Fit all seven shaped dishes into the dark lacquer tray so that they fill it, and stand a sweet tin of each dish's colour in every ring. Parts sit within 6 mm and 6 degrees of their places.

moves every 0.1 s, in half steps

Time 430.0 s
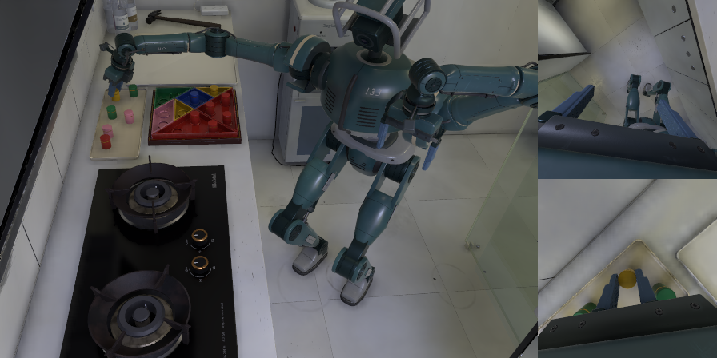C542 R380746628467593513538501592029e471699640 L593684477499600500422499563110e665641493

R504454499
R524440491
R547442483
R573460475
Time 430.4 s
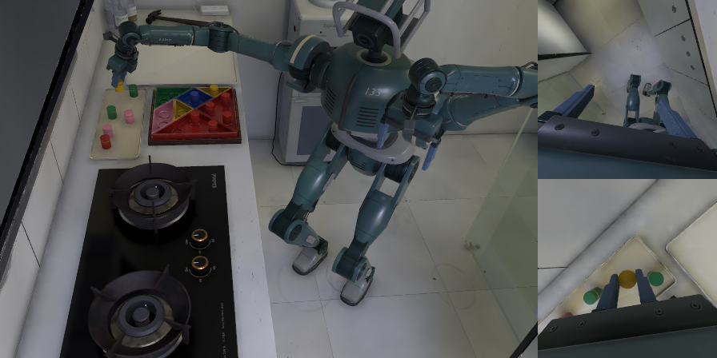C542 R387734625466593513538501592029e473697644 L593684477499600500422499563110e665641493

R590484470
R600500466
R601502464
R601502464
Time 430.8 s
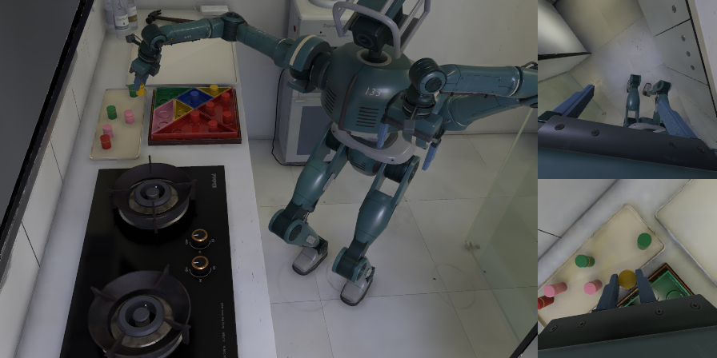C542 R407733618466593514538501592029e482693658 L593684477499600500422499563110e665641493

R598502464
R598504464
R597504466e525492523
R598504464e521496519
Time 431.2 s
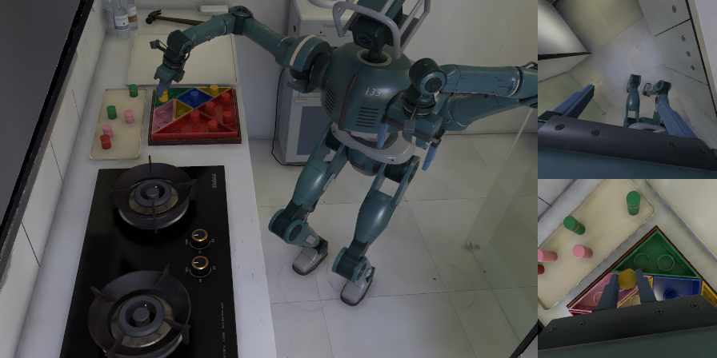C542 R428733611466593514538501592029e489690665 L593684477499600500422499563110e665641493

R593506467e515500513
R573514475
R550522483
R524516491
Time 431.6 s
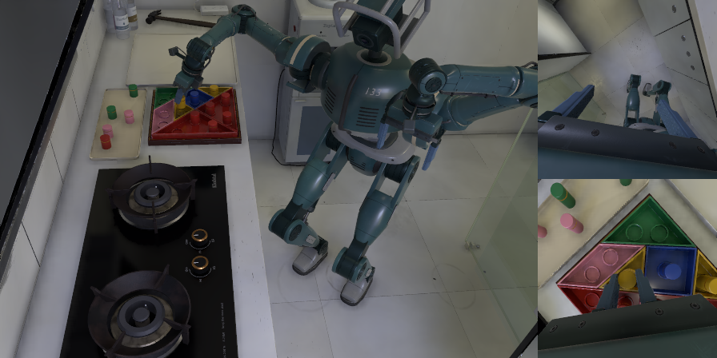C542 R442736606466593514538500592029e491689667 L593684477499600500422499563110e665641493

hold
hold
hold
R501512499
R501524499
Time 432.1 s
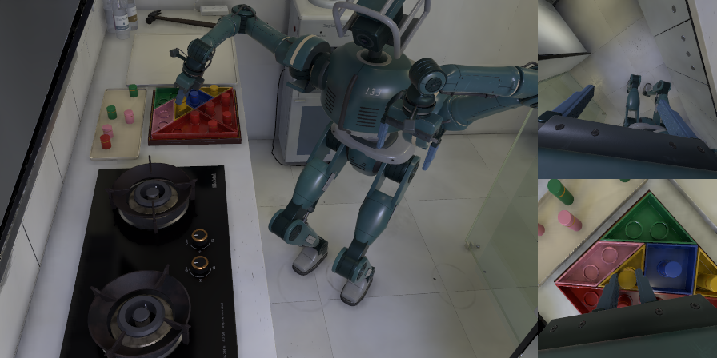C542 R442737606467593514539500592029e491689667 L593684477499600500422499563110e665641493

R500526500
R500522500
R501520501
R501516501
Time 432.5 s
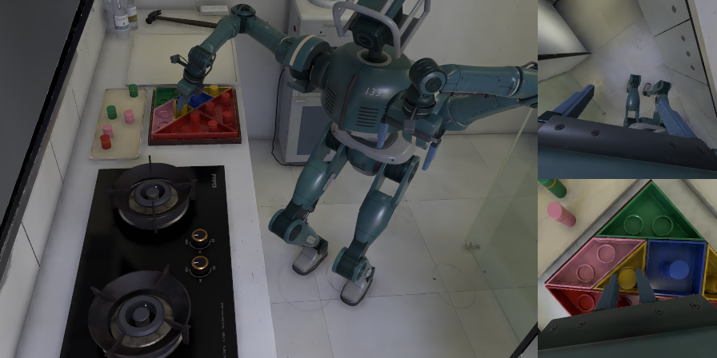C542 R442743606467593514538500592029e492689667 L593684477499600500422499563110e665641493

hold
R499502499
hold
hold
R500502500500500500512
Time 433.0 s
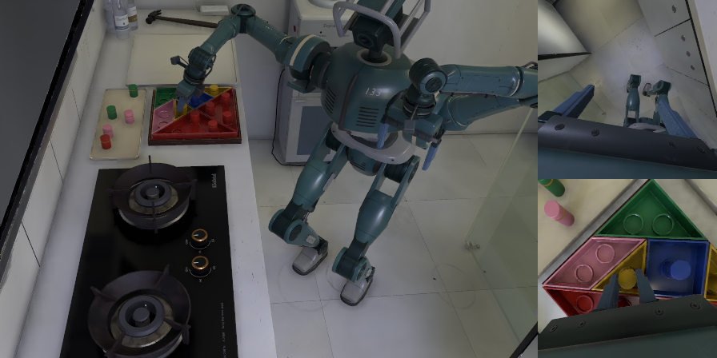C542 R442743606467593514538500592029e492689667 L593684477499600500422499563110e665641493

hold
hold
hold
R499496501
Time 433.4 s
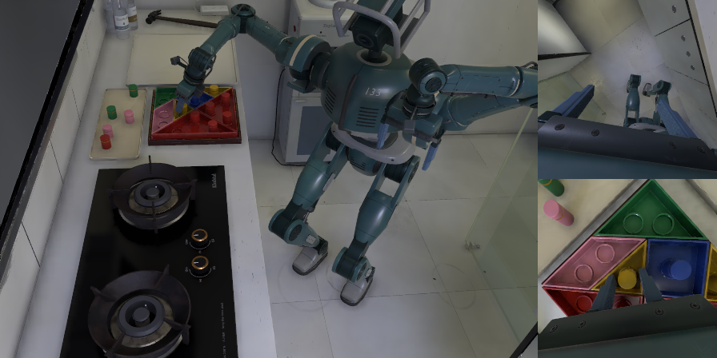C542 R442744606467593514538500592041e492689667 L593684477499600500422499563110e665641493

R496478501
R487460507
R461460523499500499500
R435472542497502494500
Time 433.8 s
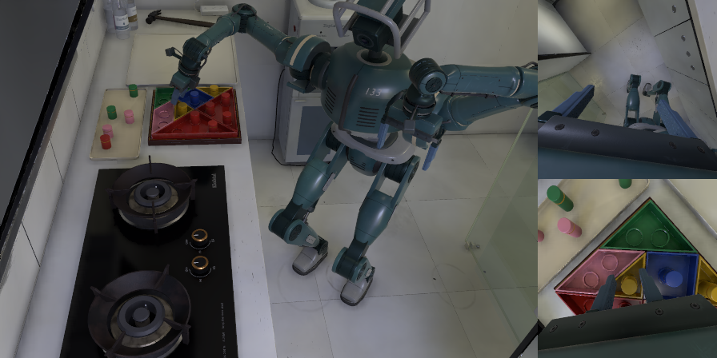C542 R437736609467594513539501592041e492689667 L593684477499600500422499563110e665641493

R420486552497504491500
R415494553496504490500
R415500553495504489500
R415500553496504490500
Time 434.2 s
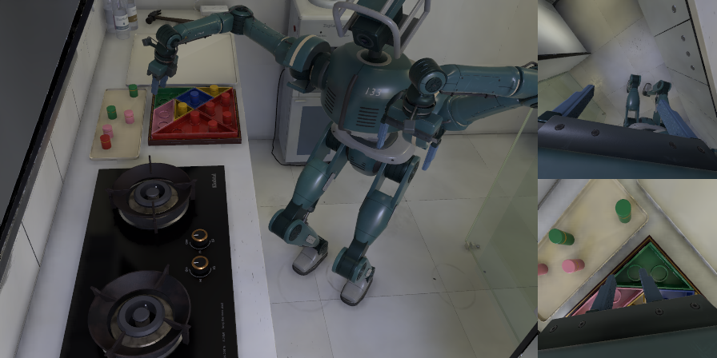C542 R421735619475596511541500591041e489689665 L593684477499600500422499563110e665641493

R415500553496504490500
R415502553496504490500
R415504553495504491500
R422510549496502493500
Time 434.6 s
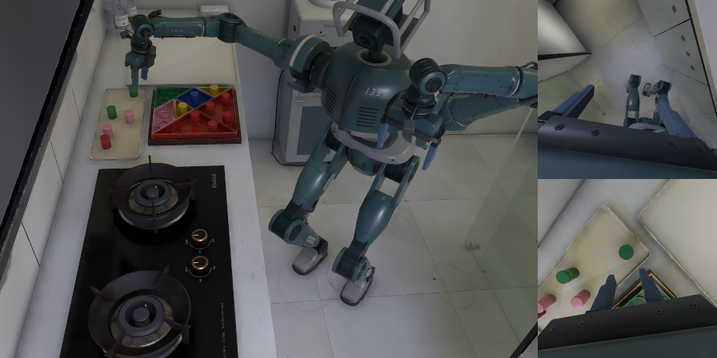C542 R401736632484598507544501590041e480693656 L593684477499600500422499563110e665641493

R444518537499502496500
R467524523500502497500
R484516510
hold
